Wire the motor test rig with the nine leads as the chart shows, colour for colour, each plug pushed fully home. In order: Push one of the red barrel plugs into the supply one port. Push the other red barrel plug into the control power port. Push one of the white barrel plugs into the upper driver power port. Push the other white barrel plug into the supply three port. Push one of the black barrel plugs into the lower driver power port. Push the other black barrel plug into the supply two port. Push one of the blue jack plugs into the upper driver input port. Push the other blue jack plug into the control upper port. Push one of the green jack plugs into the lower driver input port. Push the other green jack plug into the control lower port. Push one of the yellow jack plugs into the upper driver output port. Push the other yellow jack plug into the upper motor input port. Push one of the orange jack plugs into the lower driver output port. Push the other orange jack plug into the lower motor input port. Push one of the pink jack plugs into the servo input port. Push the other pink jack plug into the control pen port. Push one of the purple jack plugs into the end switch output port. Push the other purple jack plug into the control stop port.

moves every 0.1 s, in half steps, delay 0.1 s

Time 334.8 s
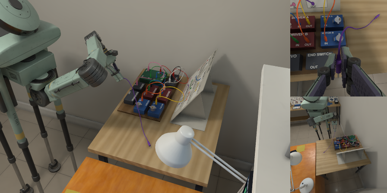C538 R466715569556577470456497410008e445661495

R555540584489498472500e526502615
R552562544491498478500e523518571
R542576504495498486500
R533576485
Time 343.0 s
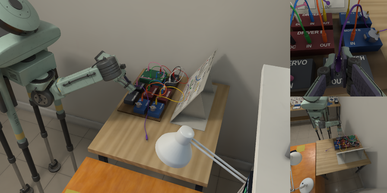C538 R481744581570561463455498411009e458673523

R484500507
R482500509
R484500507
R490504504
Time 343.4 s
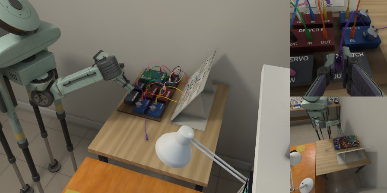C538 R478744583570561464455498411009e458673524

R496508502
R498512500
R498514500
R498516498
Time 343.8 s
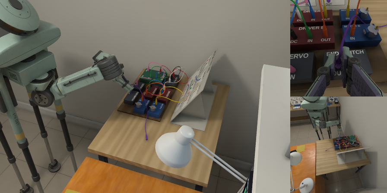C538 R477745583570561464455499411009e459674525

R500518498
R500518498
hold
hold
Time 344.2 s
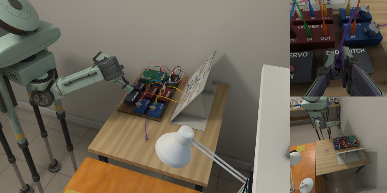C538 R478746583571561464455499411009e459675525

R500506498
R500504498498500502514
R500504498498500502512
R500502498500500502500
hold
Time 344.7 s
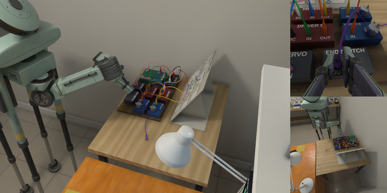C538 R478747583570561463455498411016e459675525

hold
hold
R484482509
R465462515500500502500
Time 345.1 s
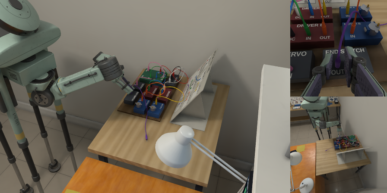C538 R477747583570562463455498411021e459675525

R451442522500496512500
R443426522503492524500
R435416524505488538500
R431412527508482550500
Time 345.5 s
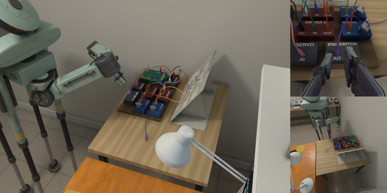C538 R466733588563571468460494409021e456669525

R436404514506470560500
R452406490504460562500e504522436
R484424449502450556500e496526404
R517448413498440546500e477518375
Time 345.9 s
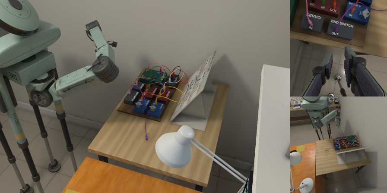C538 R453712588533593483489486402021e455669514

R544476396495440532500e461514369
R562496392495444522500e454516380
R572506393495448516500e450516394
R574508395494448512500e449512410
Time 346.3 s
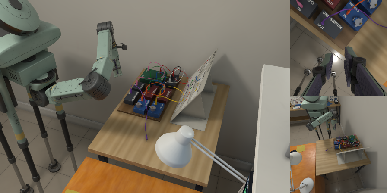C538 R464708566517598491535486407021e448673488

R572510395494448510500e453518424
R570510397494448508500e454514436
R568520395496448508500e454514442
R566532393496446510500e458518448
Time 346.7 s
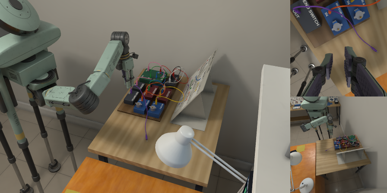C538 R480710543512599494569488429021e438677470

R560546398498444510500e466528455
R554556404498444508500e469528461
R553570406498442508500e475530467
R547580414500442508500e479528473
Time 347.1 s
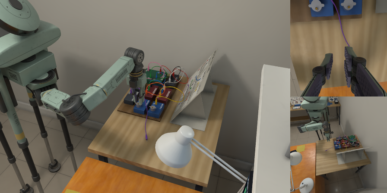C538 R492721521506600497593494463021e430682460

R541590426502446508500e487540476
R532592443502452506500e497554482
R519590461500464502500e497554484
R507582478500478500500e495548486
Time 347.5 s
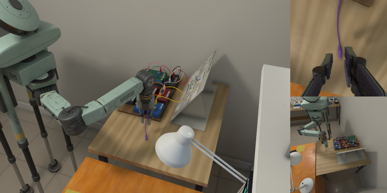C538 R500741505500600500600500501021e427692455

R500568490500490500500
R498554496
R498532498
R500510500
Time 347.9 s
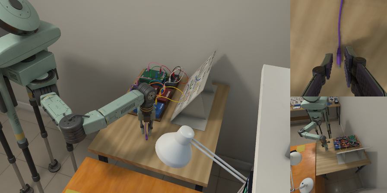C538 R501755503500600500600500508021e426700452

hold
hold
R502512504
R502522506
R500526504
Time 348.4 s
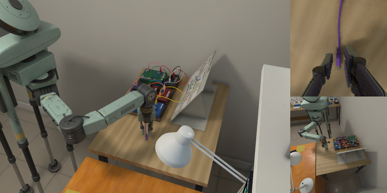C538 R501756503500600500600500507021e426701452

R498522500
R498514500
hold
hold
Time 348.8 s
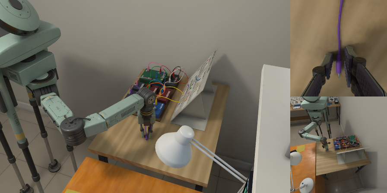C538 R501761504500600500600500507021e427703452

R500500500500500500479
hold
hold
hold
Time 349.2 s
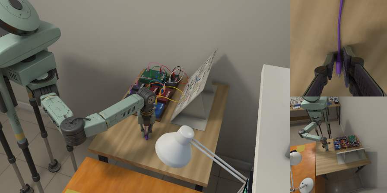C538 R501761504500600500600500507012e427703452

hold
hold
hold
hold
R496474506
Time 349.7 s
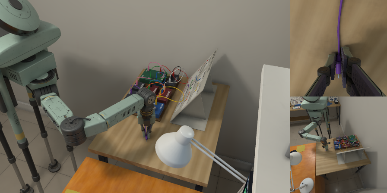C538 R501761504500600500600500507009e427703452

R489446518498504498500
R467432539496514494500
R446432558496524490500
R434434566496532488500
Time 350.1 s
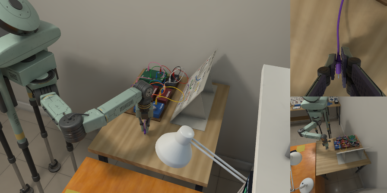C538 R497751508502600498600498503008e426698452

R429434573497536486500
R425436575497536486500
R423438577497536486500e501442520
R423440583499538484500
